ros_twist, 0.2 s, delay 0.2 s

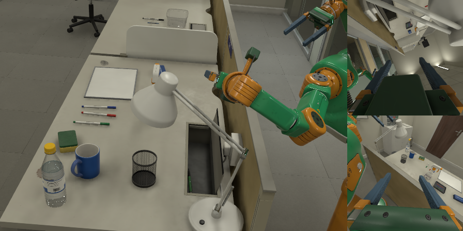R 307 -80 579, 19 86 -48, 98 -16 11, 80. L 226 400 589, 72 -59 -37, 69 67 28, 80. Camera -360 1164 1071, 60 -60 -54, -67 -73 7

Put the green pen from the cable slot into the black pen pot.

right_twist: {linear: {x: 0.000, y: 0.000, z: 0.000}, angular: {x: 0.00, y: 0.00, z: 0.00}}
right_gripper: {position: 0.080}
left_twist: {linear: {x: 0.006, y: -0.057, z: -0.102}, angular: {x: 0.53, y: 0.14, z: 0.12}}
left_gripper: {position: 0.022}
